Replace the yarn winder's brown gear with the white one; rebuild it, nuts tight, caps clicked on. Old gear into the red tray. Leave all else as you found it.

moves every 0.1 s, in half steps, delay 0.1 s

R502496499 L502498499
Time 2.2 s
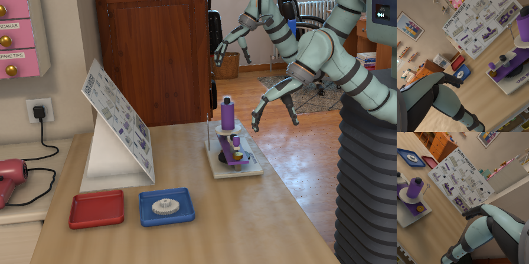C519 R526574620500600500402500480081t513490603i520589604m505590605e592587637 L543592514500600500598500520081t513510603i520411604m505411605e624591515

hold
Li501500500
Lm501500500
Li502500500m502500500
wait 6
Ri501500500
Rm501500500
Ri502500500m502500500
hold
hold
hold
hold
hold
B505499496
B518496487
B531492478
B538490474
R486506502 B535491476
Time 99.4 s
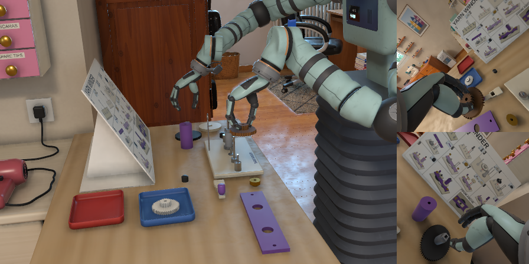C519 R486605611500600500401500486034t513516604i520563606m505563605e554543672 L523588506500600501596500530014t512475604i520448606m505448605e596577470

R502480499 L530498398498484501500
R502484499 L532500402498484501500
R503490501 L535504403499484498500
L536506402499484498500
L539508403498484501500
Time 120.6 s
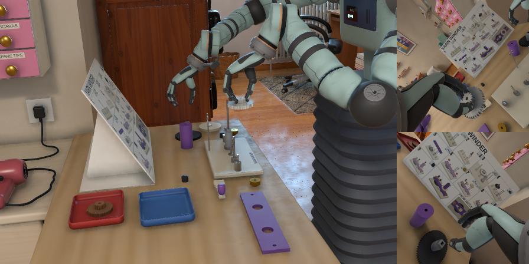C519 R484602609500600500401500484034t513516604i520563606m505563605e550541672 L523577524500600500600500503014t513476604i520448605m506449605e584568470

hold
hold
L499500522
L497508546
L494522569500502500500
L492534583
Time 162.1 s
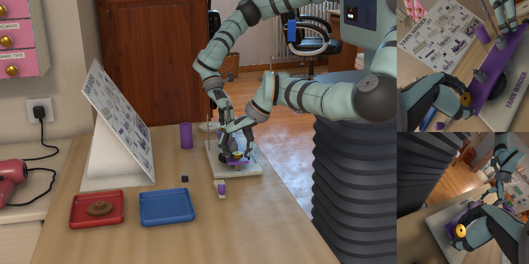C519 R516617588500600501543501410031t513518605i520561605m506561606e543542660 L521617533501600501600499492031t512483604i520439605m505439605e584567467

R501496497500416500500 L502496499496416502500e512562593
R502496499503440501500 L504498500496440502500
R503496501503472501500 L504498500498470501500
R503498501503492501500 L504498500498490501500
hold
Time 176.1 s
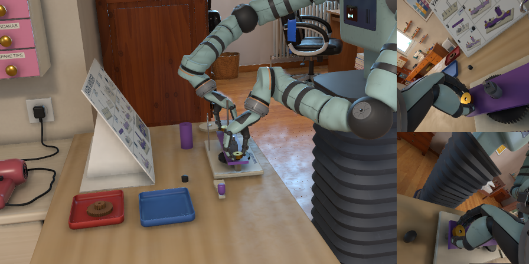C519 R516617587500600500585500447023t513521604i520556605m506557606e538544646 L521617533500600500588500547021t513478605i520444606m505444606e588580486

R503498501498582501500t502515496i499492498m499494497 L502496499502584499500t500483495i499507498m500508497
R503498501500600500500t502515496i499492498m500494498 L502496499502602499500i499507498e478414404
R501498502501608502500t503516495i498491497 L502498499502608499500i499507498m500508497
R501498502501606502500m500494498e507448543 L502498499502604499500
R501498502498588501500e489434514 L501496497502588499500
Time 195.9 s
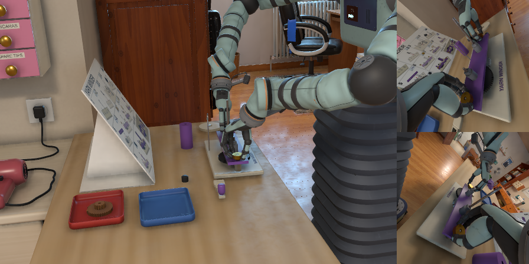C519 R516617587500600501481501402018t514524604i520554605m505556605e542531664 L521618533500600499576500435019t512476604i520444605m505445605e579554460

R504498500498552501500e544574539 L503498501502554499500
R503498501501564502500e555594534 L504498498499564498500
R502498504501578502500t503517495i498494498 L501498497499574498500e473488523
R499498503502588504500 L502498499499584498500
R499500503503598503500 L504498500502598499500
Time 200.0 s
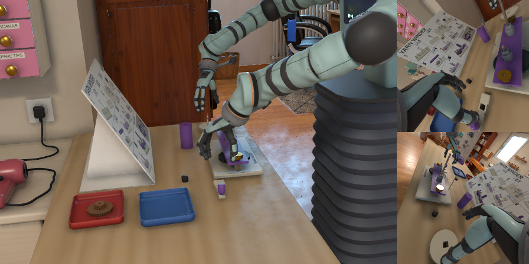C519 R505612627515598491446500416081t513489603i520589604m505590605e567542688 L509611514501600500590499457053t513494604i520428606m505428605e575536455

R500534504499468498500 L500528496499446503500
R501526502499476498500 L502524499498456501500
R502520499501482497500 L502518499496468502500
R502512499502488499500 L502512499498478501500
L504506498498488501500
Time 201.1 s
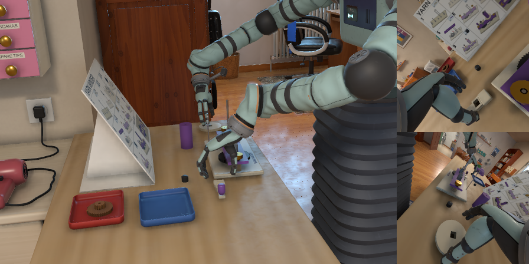C519 R504622629520598494473500404081t513489603i520589604m505590605e561551679 L508620513500600500600500507053t513494604i520428606m505428605e578551461

R502512499500502500500 L504516500500504500500t500490500i500508500m500509500
R503524501 L505532502t500488500i500511500m500512500
R503526501501502502500 L503538503502504499500t500488500i500511500m500512500
R504522498 L503532501t500490500i500512500m500512500
L504516498500500500500t500490500i500513500m500512500
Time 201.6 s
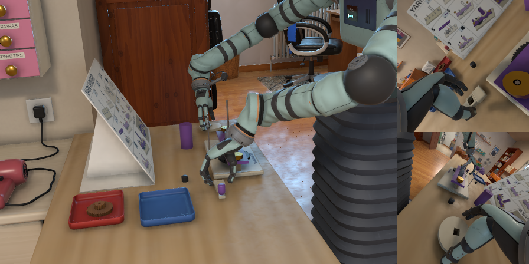C519 R504627629520598494472500404081t513489603i520589604m505590605e562554677 L508626513500600500600500505033t513483605i520437606m505439605e578555462

R502500499 Lt500490500i500507500m500505500
Lt500496500i500507499m500500499
Lt500496498i500503498m500503498
Lt501490496i499506498m500507497
Lt502483494i498508497m499510496
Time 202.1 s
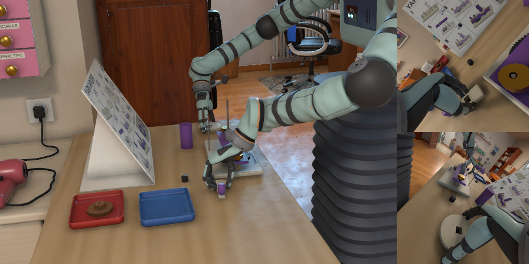C519 R504629629519598494472500404081t513489603i520589604m506590605e562555676 L509629513501600500600499505019t513478605i520447606m505445605e578556463

Lm499509497
Lt502482495i499509498m499509497
hold
hold
hold
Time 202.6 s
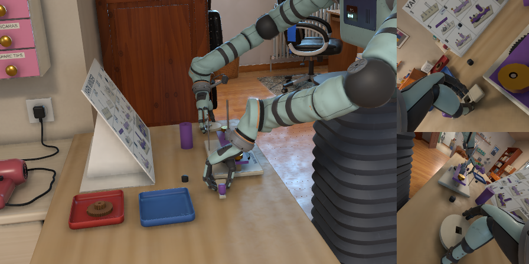C519 R504629629519598494472500404081t513489603i520589604m506590605e562555676 L508629513501600500600499505017t513477604i520448606m505447605e578556463

Rt500503501i500498501m499499500
Rt500509501i500491501m500494500
Ri500486501m500488500
Rm500488500
Rt500505500i500497500m500489500
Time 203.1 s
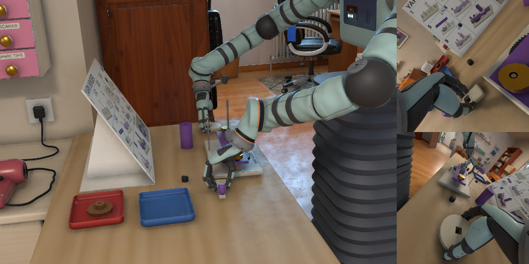C519 R504629629519598494472500404071t513497604i520578606m506583605e562555676 L508629513501600500600499505017t513477604i520448606m505447605e578556463

Rt500501500i500502500m500495500
Rt500506501i500497500m500499500
Rt500512501i500492500m500497500
Rt500520501i500490500m499493500
Rt501520501i499490501m499491500
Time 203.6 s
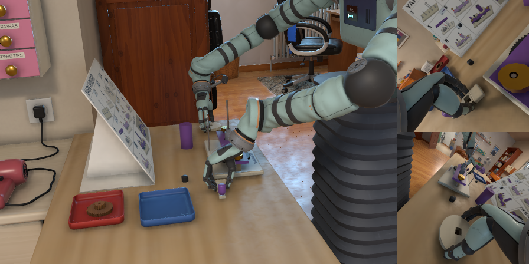C519 R504629629519598494472500404066t513499604i520577605m506578605e562555676 L508629513501600500600499505017t513477604i520448606m505447605e578556463

Rt501520500i499489500m499490500
hold
hold
R502476499
R504450494
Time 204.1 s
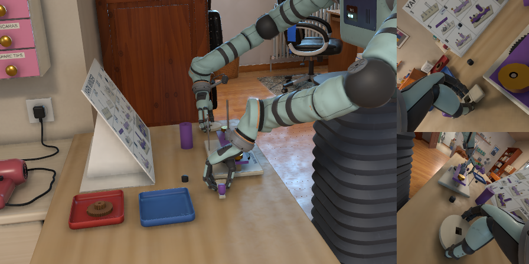C519 R504628629520598494472500404065t512500605i520577605m505578605e562555676 L508629513501600500600499505017t513477604i520448606m505447605e578556463

R506430475e492458521
R512418455
R516416440499498498500
R518422430
R519428425
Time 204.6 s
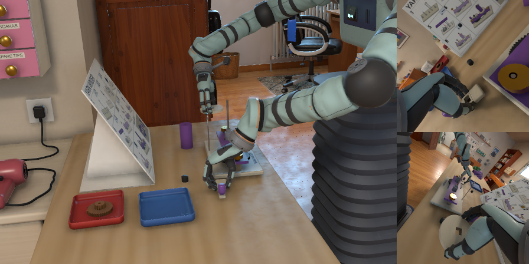C519 R507609618519598495473500404065t512500605i520577605m505578605e560545681 L509629513500600500600500505017t513477604i520448606m505447605e578556463

R519432421
R522436418500498500500
R523438415
R522442413
R521448411
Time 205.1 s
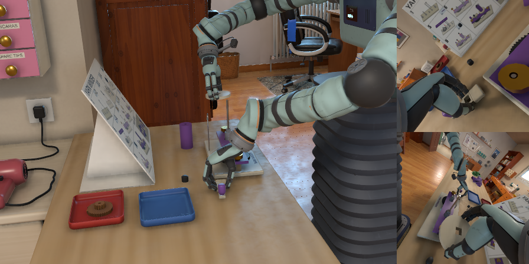C519 R512591595519598495473501404065t512500605i520577605m505578605e553538677 L508629513501600500600499505017t513477604i520448606m505447605e578556463

R522456413499498498500
R521466420
R517482437
R512500455498500501500
R509522476
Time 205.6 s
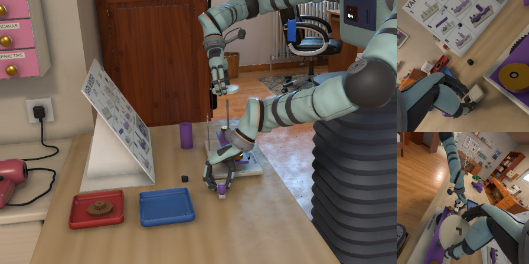C519 R516583574520598496474501403065t512500605i520577605m505578605e544535666 L508629513501600500600499505017t513477604i520448606m505447605e578556463

R506540493
R502552499
R501558502
R503560501
R503558501
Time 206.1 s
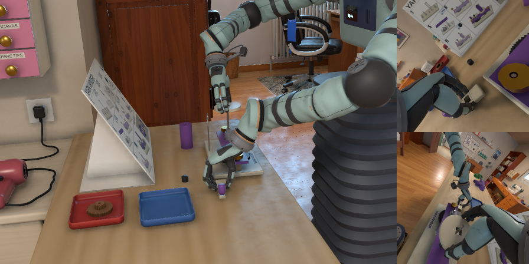C519 R517597572520598495474501403065t512500605i520577605m505578605e544543662 L508629513501600500600499505017t513477604i520448606m505447605e578556463

R503550501
R503538501
R503520501
hold
hold
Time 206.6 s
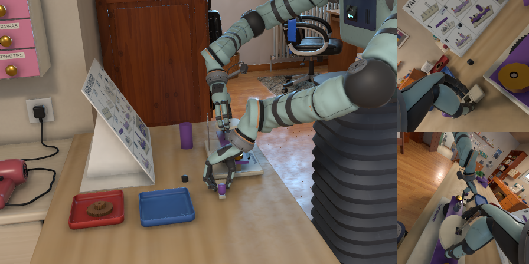C519 R517608572520598495474501403065t512500605i520577605m505578605e546550660 L508629513501600500600499505017t513477604i520448606m505447605e578556463

hold
hold
Rt502519500m501491499
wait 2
R498498496505500498500
R497500493511500495500
R498500492515500493500 Li498509496
R498500492515500493500
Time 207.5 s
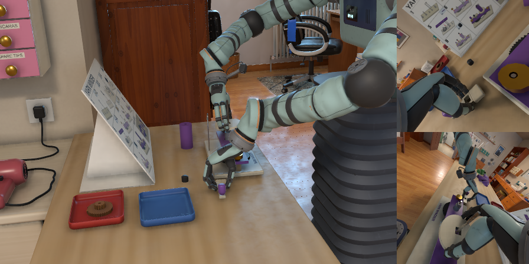C519 R516608572522598499474505403065t513500605i520577605m506577605e545549658 L509629513500600500600499505017t513477604i520448606m505447605e578556463

R498502495513500494500
R500504500510500493500
R503502501
R506500504 Lt501488497i499506499m500506498
R507498506499500503500
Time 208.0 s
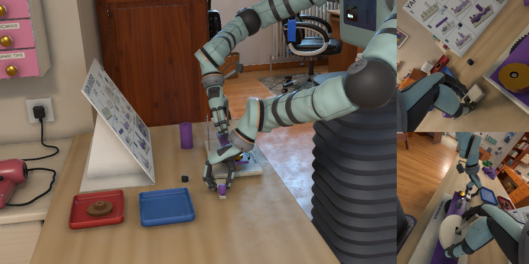C519 R516610571528596509475516405065t513500605i520577605m506577605e542547652 L508629513501600500600499505017t513477604i520448605m505447605e578556463

R505498506494500505500 Li499506498
R505500506483500512500
R505500506477500517500e526518537
R504498505484500514500
hold
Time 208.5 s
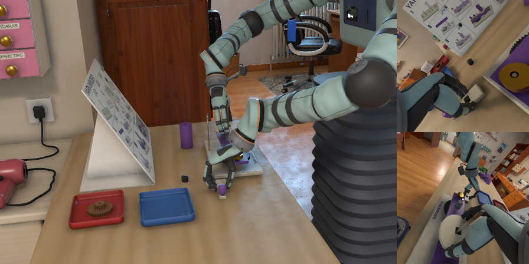C519 R517610572520598499474504403065t513500605i520577605m506577605e545550658 L508629513501600500600499505017t513477605i519448605m505447605e578556463

hold
R504504498
R504508498
R503504501
R503500501
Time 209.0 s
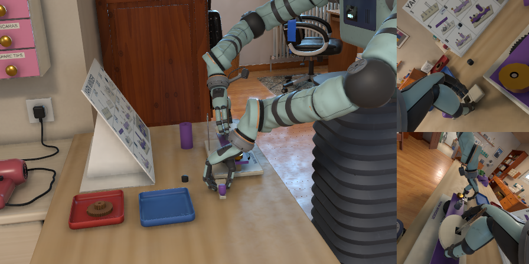C519 R517612572518598496474501403065t514500605i520577605m506577605e546551659 L508629513501600500600499505017t513477605i519448605m505447605e578556463

hold
hold
Rt500514501i499491501m499494500 L503488501
R503496501t500505500i500497500m500498500 L503478501
Rt500499500i500501500m500501500 L501468502
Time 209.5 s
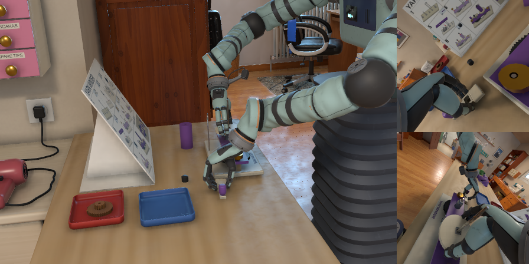C519 R516612572518598496474501403065t514500605i520577605m506577605e546551659 L509628513501600500600499505017t513477605i519448605m505447605e578555463

Rt500499500 L502460504500498500500
Rt500499500i500502500m500502500 L505452506500496500500
R502492499t500498500i500503500m500503500 L506448513500494500500e489478494
R503476501t500495500i500507500m500507500 L507448521t501486496
R503456501499504503500t500492499i500509499m500509500 L511450528500496500500t501485495i499507498m500507497
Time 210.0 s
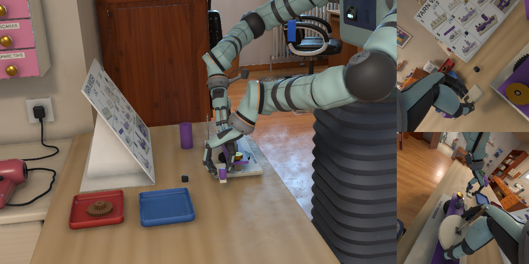C519 R516612572518598496474501403070t513497604i520580605m506580605e546551659 L509617515500600500600500508017t513477605i519448605m505447605e577551460

R497436503500514504500t500495499 L513454534500494500500t501487496i500506498m500506497
R489426509501526506500 L515460537m500507497
R474428516502532505500m499502500 L515464542500496500500m499506498
R458438524502532505500 L515468548500494500500
R444456532503532507500 L516474550i499505499
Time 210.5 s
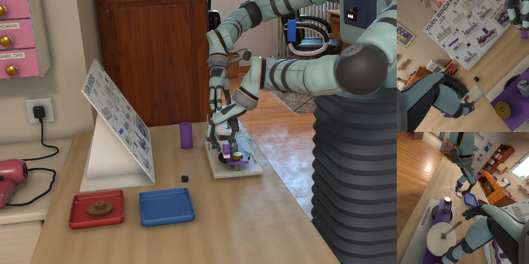C519 R513595574513599494458500409081t513490603i520588604m506589605e545541664 L512606524500600501599500512017t513477604i520448605m506447605e573549463

R436474538503532507500 L516478550498496501500
R434496539505532506500 L516482550500494500500
R435516536505532506500 L518486549500496500500e477506537
R443536533505532506500 L517492547500496500500
R453552528505532506500 L515496542
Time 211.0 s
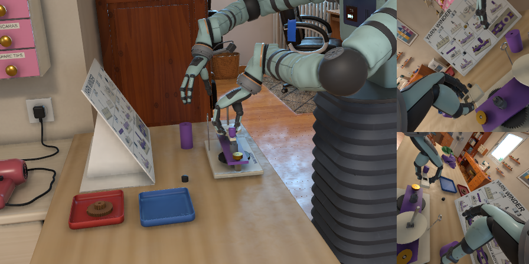C519 R495591584506600495432500427081t513490603i520588604m505589605e545537666 L516601538500600500599500516017t513477604i520447606m505447606e568552472

R467560519507530506500 L513502534500498500500
R483558510507526506500 L512504525500498500500
R493548503505520506500 L508508518500498500500
R500534500504514505500 L507510510500498500500
R504518498 L504514505
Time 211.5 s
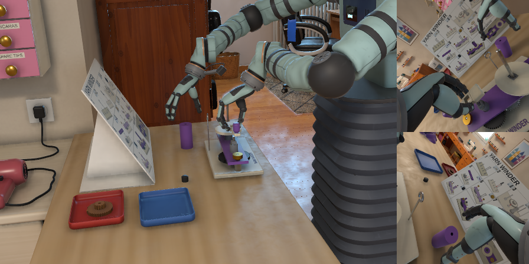C519 R486606589501600499415500447081t513490603i520589604m505589605e546546662 L519602547500600500598500519017t513477604i520447606m505447606e565555480

L503518501t500488497i499506498m500507497
R502498499 L502516499
L502514499
L502506499
hold
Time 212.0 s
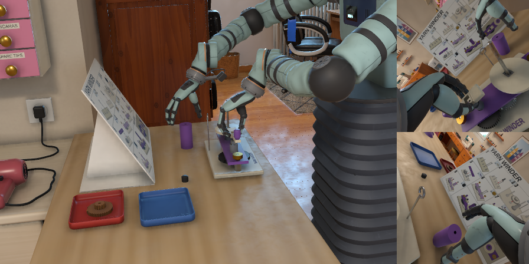C519 R486609589500600500414500449081t513490603i520589604m505589605e546548661 L519607548500600500598500519017t513477604i520448605m505447605e566558481

hold
hold
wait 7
R504512498500502500500t499508501i500491501m500496500 L501500497505500498500
R504528500t499514501i500486501m500490500 L500500496508498494500
R503530501t499515501i500485501m500488500 L500500496510498493500
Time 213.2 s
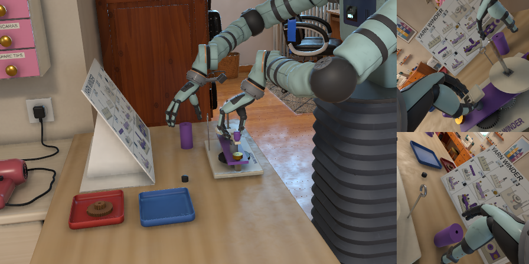C519 R486611589500600500414500450079t513494604i520584605m505588605e546549661 L519608547502600502598498520017t513477604i520448605m505447605e566558480

R502526499t500512500i500487500m500488500 L500500496510498493500
R504514498t500511500i500487500m500488500 L499500494510498493500
Rt500513500i500488500m500488500 L499502494512500492500
Rt500513500i500488500m500488500 L500504496512500492500
Rt500511500i500495500m500488500 L501506497510500493500e501494493
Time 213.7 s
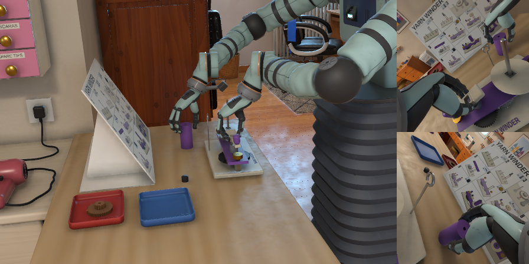C519 R486616589500600500413500450040t512513605i520563605m505569605e547552659 L519609546509599513597489520017t513477604i520448605m505447605e568557477

Rt500503500i500495500m500489500
Rt501502499i499498499m500500499 L503498503
Rt501508498i499495499m500500499 L507498506498500501500
Rt501512497i499495499m500500498 L507500506494500505500
L505500506483500512500
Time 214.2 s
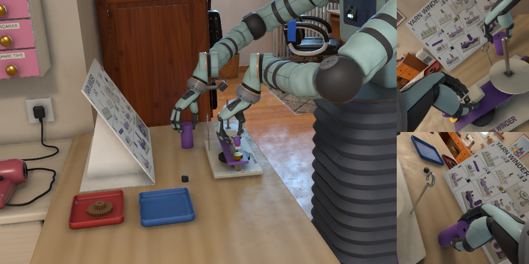C519 R486616589500600500413500450031t513518604i520560605m505562605e547552659 L519610547510598515597487520017t512477604i520448605m505447605e568557476

Rt501512498i499491499m500495499 L507500506474500516500t502486496i499506498m500508496
Rt501511498 L504498505483500512500t502484495i499507498m500509496
Ri499490498 Lt502482495i499508498m499510496
Ri499491498 L502496499498500501500
hold
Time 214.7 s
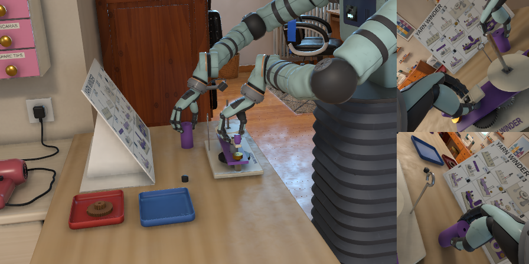C519 R486616589500600500413500450029t512518604i520559606m505562605e547552659 L519611547502600502598498521017t513477604i520448605m505447605e567558481

hold
L502504499
L502508499
L502504499
hold
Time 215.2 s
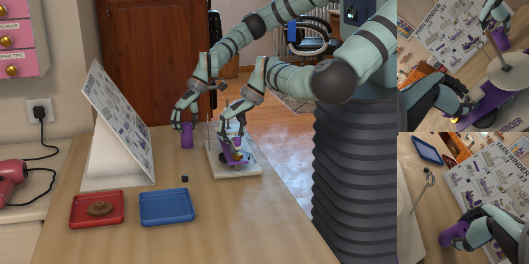C519 R486616589500600500413500450029t512518604i520559606m505561605e547552659 L519612547502600502598498521017t513477604i520448606m505447605e567559481

hold
R502484499 Lt501491498i500504499m500505498
R502470499 Lt500499500i500501500m500501500
R504454498 Lt500501500i500499500m500499500
R505442498 Lt500501500i500498500m500498500
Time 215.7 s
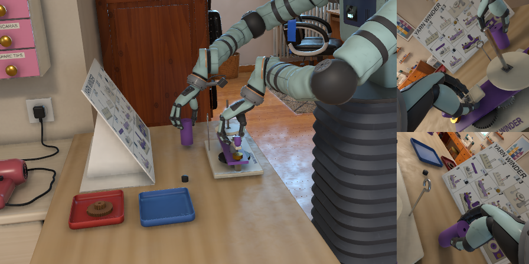C519 R486612589500600500413500450029t512518604i520559606m505561605e547551660 L519612547502600502598498521019t513478605i520447606m505447605e567559481

R509434496 Lt500502500i500497500m500497500
R515430493 L502494499t500502500i500497500m500497500
R520430491t501514497 L501476497500502500500t500508500i500489500m500492500
R526432486t501515496i499490497m500495498e491464509 L496460495500506500500t500512500i500486500m500487500
R530434484t502517495m500494498e489464505 L478458486498510501500t500510500
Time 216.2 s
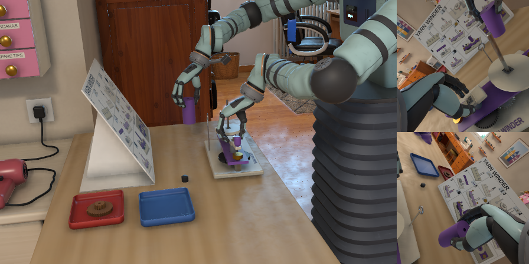C519 R490594587500600500413500450029t512518604i520559606m505561605e545543664 L519609547502600502598498520030t513483605i520440606m505441606e567558480

R536438482e490470502 L457466473498516501500
R540444477t502517496e491474500 L433482460501524502500
R544446476 L415500449501528502500
R547450474 L411518446499530503500
R551456472 L417534448499530503500
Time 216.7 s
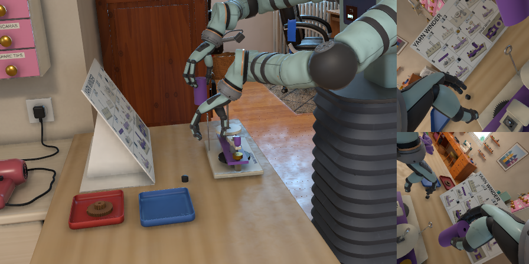C519 R500579581500600500413500450029t512519604i521559605m505561605e543534665 L502605537502600500600498499048t513491605i520431606m505431606e564549475

R553462471 L429548456501528502500t500499500e492494510
R554468473 L445556466502526504500
R550476475 L468552479500520504500
R543486478 L489542490499514503500
R532494483t502514497i498491498m500495499 L498522496
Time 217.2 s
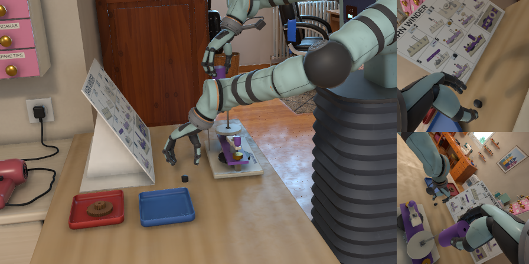C519 R514571574500600500413500450029t512519604i521559605m505561605e540529661 L486619528501600500597499476047t513490605i520431606m505431606e563549477

R523502487t502512497i498492498m500496499
R515508493t502511498m500497500 L503498501501500502500
R508512498 L503498501
R504508500
hold
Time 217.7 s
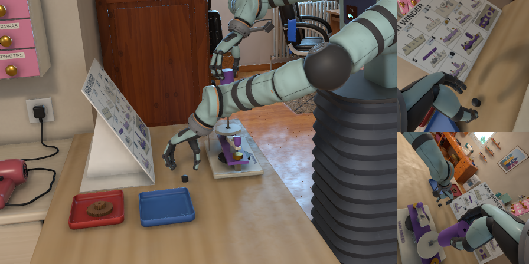C519 R518573572500600500413500450029t513518604i520559605m505561605e539531658 L486621528500600500597500474047t513490605i520431606m505431606e563550478

hold
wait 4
R501500497501500502500 L503512501t500495500i500504500m500505500
R501504497502500504500 L503526503
R501508497 L503528501i500504500m500505500
R502510499 L504524500t500496500i500506500m500506500
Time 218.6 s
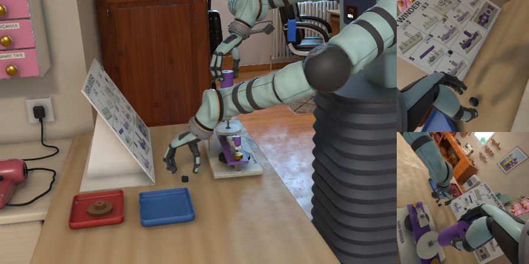C519 R518574571499600501413499450029t513518604i520559605m505561605e539532658 L486624528500600500597500474041t513487605i520433606m505434606e563552480

R503506501 L504514500t500495500i500506500m500505500
L503502501500500500500i500507500m500506500
Lt500495500i500507500m500506500
Lt500495500i500507500m500506500
Lt500495500i500507500m500506500
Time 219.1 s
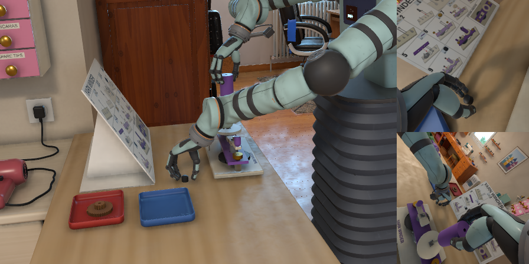C519 R518576571499600501413499450029t513518604i520559605m505561605e539533658 L486628528500600500597500474027t513482605i520442606m505442606e563554482

Lt500494500i500507500m500506500
Lt500494499i500507499m500506499
Rt500512498 Lt500494499m500506499
Lt500498499i500503499m500501499
Lt500491498i499504499m500503499
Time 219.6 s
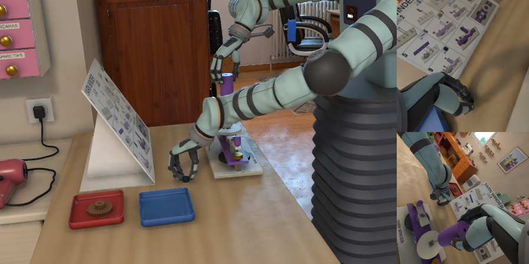C519 R518576571499600501413499450029t513518604i520559605m505561605e539533658 L486628528500600500597500474013t513476605i520451606m505450605e563554482

Lt501484495i498507497m500506497
Lt502481493i498509496m500508496
Lt502482494
Li498509497m500509496
Li498509497
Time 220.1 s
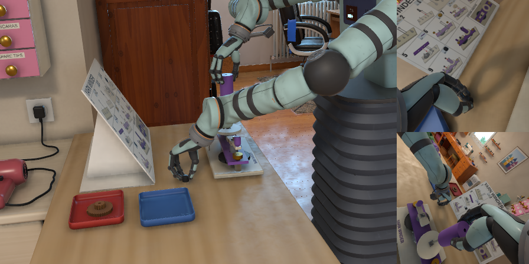C519 R518576571499600501413499450029t512518605i520559605m505561605e539533658 L486628528500600500597500474010t513473604i520451605m505450605e563554482

hold
hold
R502512499
R502528499
R502534499
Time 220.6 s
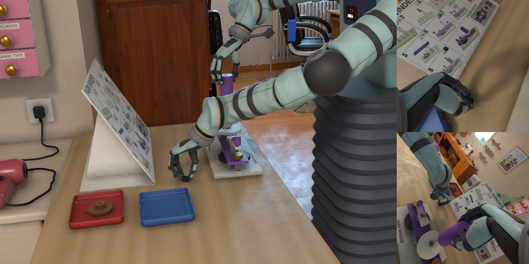C519 R518577571499600501413499450029t512518605i520559605m505561605e539534658 L486628528500600500597500474010t513474604i520452605m506450605e563554482

R503538501
R503538501
R502538499t502512497
R502540499
R503538501
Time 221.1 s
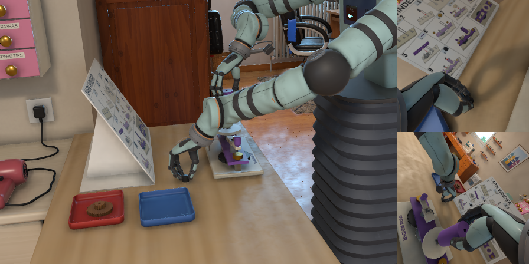C519 R517589571499600501413499450029t512518605i520559605m505561605e541541657 L486628528500600500597500474010t513474604i520452605m506450605e563554482

R503532501
R502522499
R502510499
R503502501
R503498501
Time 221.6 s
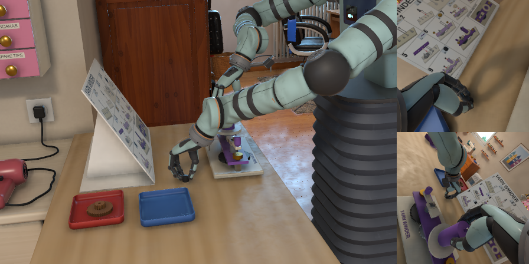C519 R517597571499600501413499450029t512518604i520559605m505561605e543547657 L486628528500600500597500474010t513474604i520452605m506450605e563554482

hold
Rt501509498i499494499m500497499 L503496501
Rt500503500i500498500m500499500 L503488501
R502496499t500499500i500501500m500501500 L502480499
Rt500499500i500501500m500502500 L503474501
Rt500499500i500502500m500502500 L505468502
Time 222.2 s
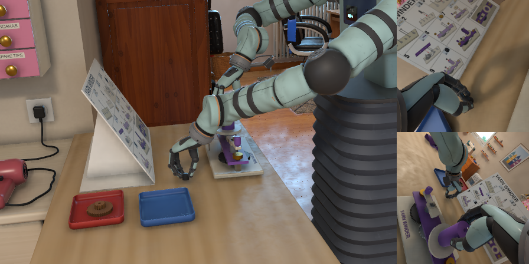C519 R518597571499600501413499450031t512517605i520560605m505562605e543547657 L486626528500600500597500475010t513474604i520452605m506450605e563553481

Rt500498500i500502500m500503500 L511464504
R503492501t500494500i500506500m500506500 L518464510
R503476501t500491500i500510500m500508500 L526462512
R501458502 L532462516
R502454505 L535464519e501484484
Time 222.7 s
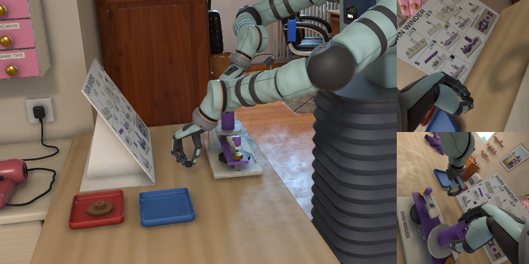C519 R517595571499600501413499450042t512512605i520566606m505568605e543545657 L490617530500600500597500474010t513474604i520452605m506450605e564550476

R501460513500502500500t501498500 L538466520
R500474533 L538468520
R498494554500502500500 L539470524
R495516571500504500500e532490560 L539472524
R494536582499504498500e542494567 L542474525
